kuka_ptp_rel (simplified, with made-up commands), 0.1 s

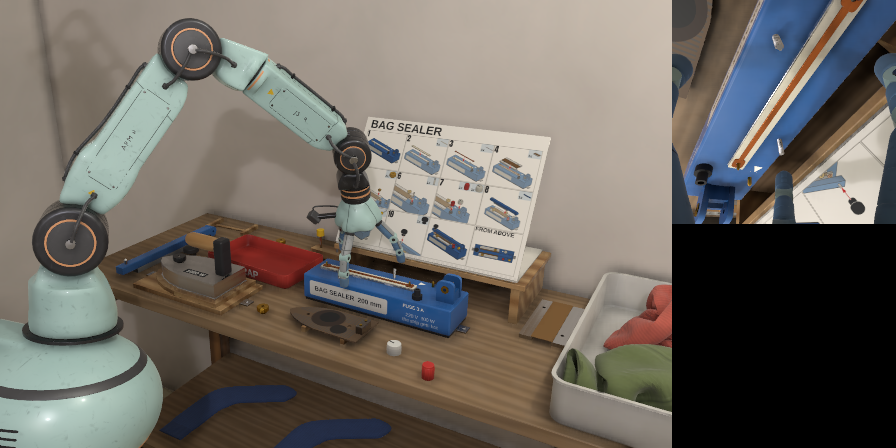R joints 51 25 99 22 43 -56, 344 -401 103, 18 -4 -98, 97 -16 19, 142, tips 0 -80 147, 69 40 148, -69 40 147. Torso joints 204. Base. Camera -871 -800 665, 88 33 -35, 35 -94 -1

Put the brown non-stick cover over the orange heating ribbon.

PTP_REL {A1 -0.19, A2 -1.51, A3 -0.26, A4 0.41, A5 1.39, A6 -4.38}
GRIP(121.7)
SET_thumb({thumb_x 0.0, thumb_y 1.3, thumb_z 0.3})
SET_middle({middle_x 1.0, middle_y -1.2, middle_z 0.4})
